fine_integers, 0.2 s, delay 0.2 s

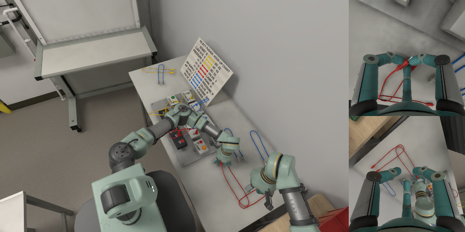R 484 -88 258, 0 0 -100, -46 89 0, 30, tips 0 -23 147, 20 12 147, -20 12 146. L 527 123 1, 0 0 -100, 60 80 0, 11, tips 0 14 131, 14 -7 132, -10 -5 130. Base. Camera 109 -132 1044, 24 52 -82, 91 -42 0
48379,-8760,25833,7436,-30485,25,2993,0,-2282,14666,1975,1160,14656,-2000,1170,14644,52654,12320,128,9880,29822,-4,1135,0,1365,13072,1421,-724,13163,-1016,-523,13045,0,0,0

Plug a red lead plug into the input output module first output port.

50221,-7722,24709,3122,-30184,-2852,2944,0,-2318,14683,1945,1150,14645,-2039,1204,14666,52865,11653,6620,8674,29778,-476,0,0,1142,12941,738,-181,12700,-641,-735,12885,-3,-13,-4
